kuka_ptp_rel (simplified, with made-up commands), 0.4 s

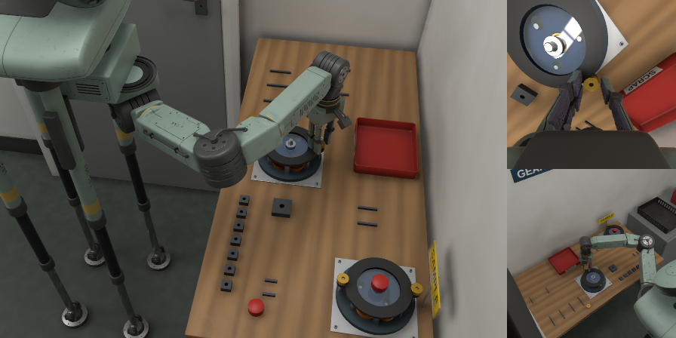R joints 47 105 -84 106 -74 92 106, 696 69 84, 0 0 -100, 71 70 0, 32. Torso joints 592. Base. Camera 666 -957 1140, -10 65 -76, 99 15 0

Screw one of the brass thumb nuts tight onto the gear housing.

PTP_REL {A1 -0.59, A2 -4.01, A3 2.77, A4 0.03, A5 -3.03, A6 3.81, A7 -46.58}
